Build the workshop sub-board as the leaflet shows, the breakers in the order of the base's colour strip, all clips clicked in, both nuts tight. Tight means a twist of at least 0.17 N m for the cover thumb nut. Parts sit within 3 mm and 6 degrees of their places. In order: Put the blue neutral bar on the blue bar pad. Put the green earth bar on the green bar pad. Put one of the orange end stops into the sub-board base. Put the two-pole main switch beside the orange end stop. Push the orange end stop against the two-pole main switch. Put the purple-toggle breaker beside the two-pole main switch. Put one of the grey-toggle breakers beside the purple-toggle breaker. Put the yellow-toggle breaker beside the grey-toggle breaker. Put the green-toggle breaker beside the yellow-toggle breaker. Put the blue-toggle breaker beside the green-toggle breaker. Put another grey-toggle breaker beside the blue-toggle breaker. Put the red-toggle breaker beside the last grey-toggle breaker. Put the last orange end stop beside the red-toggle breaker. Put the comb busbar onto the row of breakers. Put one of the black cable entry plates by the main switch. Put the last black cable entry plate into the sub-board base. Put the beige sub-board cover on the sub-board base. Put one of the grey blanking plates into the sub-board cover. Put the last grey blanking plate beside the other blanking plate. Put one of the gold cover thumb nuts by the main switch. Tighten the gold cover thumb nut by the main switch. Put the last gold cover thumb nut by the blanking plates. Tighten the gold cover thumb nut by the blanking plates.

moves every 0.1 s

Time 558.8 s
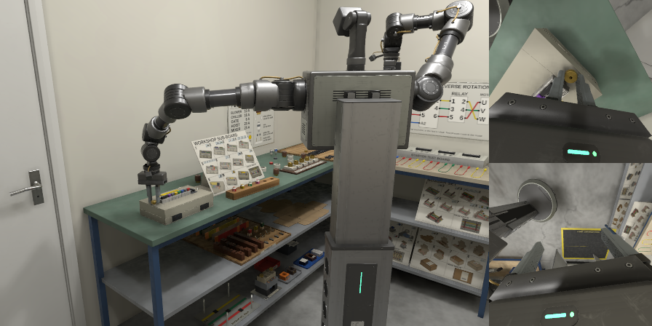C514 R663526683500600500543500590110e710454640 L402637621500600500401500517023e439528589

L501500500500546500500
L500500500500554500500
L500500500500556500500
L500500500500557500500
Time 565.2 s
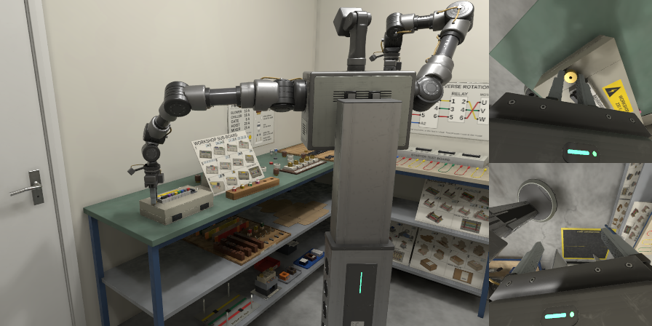C514 R664526683500600500543500590110e710454641 L402637621500600500505500600023e439526591

L499501501500557500500
L499501502500557500500
L499501502500557500500
L499501502500557500500
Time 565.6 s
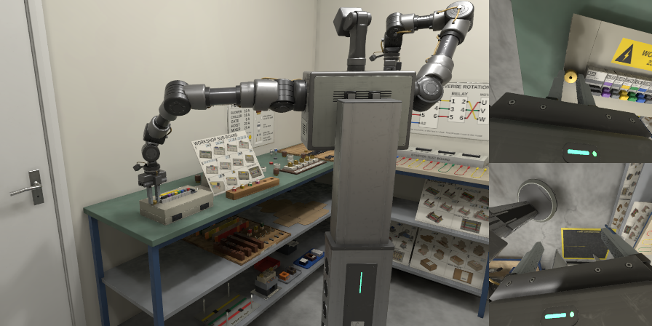C514 R663526683500600500543500590110e710454641 L402637620500600500573500568023e439525592

L500501503500557500500
L500500503500558500500
L500500503501557500500e500501500
L500500503501557500500
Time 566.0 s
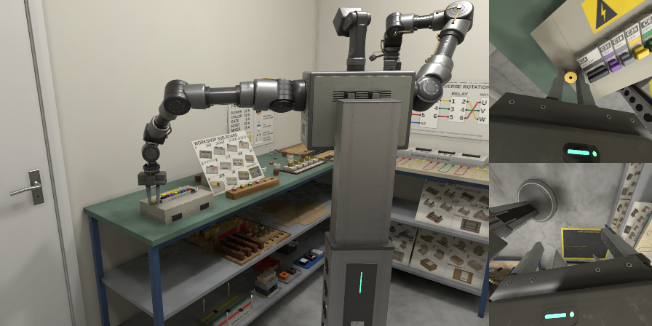C514 R663526683500600500543500590110e710454641 L402637620500600499600500498023e439524592

L501500503501557500500
L501500503501556500500
L501500503500548499500
L502500503500537499500
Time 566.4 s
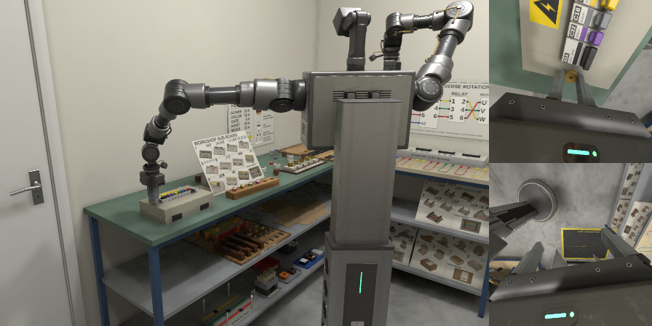C514 R663526683500600500543500590110e710454641 L402637620499600499575500434023e439524592

L502500503501521499500
L502500503501508499500
hold
hold
L502500503500500500510
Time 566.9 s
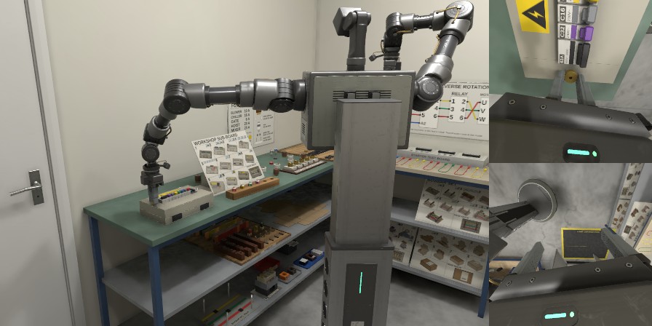C514 R663526683500600500543500590110e710454641 L402637620499600500566500425023e439524592

L502500503500500500505
hold
hold
L500498500500493500500
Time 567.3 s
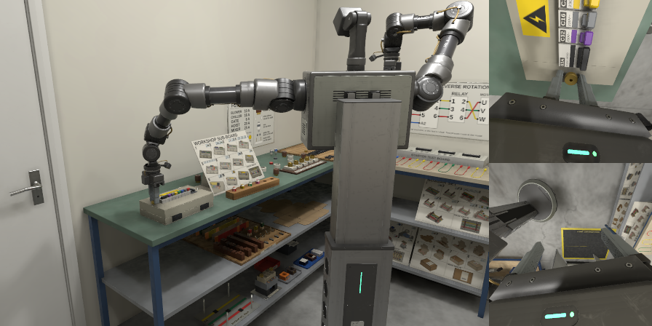C514 R664526683500600500543500590110e711454641 L402637622499600500566500425028e439524593

L500494499500482500500
L500489499501468500500
L500485499501455500500e501498488
L500486500500447500500
